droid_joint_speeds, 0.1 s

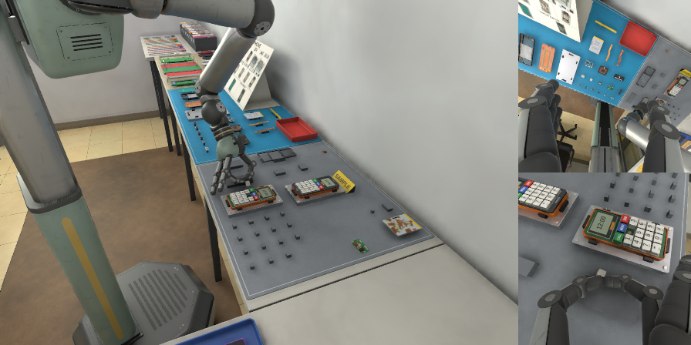R joints 81 3 -143 101 -80 -10 11, 344 -267 14, -2 -66 -75, -100 -4 7, 0, tips 0 -10 129, 23 103 129, 0 5 131, -23 102 129. L joints 130 4 -125 74 -72 46 -115, 595 53 429, 0 0 -100, 0 -100 0, 126, tips 0 76 145, 23 -74 147, 0 -74 147, -23 -74 147. Torso joints 883. Base. Camera -113 -866 557, 54 63 -56, 76 -65 0

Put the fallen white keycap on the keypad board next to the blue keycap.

[0.08, 0.08, 0.05, 0.03, 0.02, 0.04, -0.03, 0.99, 0.000, -0.056, 0.001, 0.000, 0.000, 0.000, 0.000, 0.053, -0.007, 0.000, 0.000, 0.000, 0.00, 0.00, 0.00, 0.00, 0.00, 0.00, 0.00, 0.00, 0.000, 0.000, 0.000, 0.000, 0.000, 0.000, 0.000, 0.000, 0.000, 0.000, 0.000, 0.000, 0.000, 0.000, 0.000, 0.00]
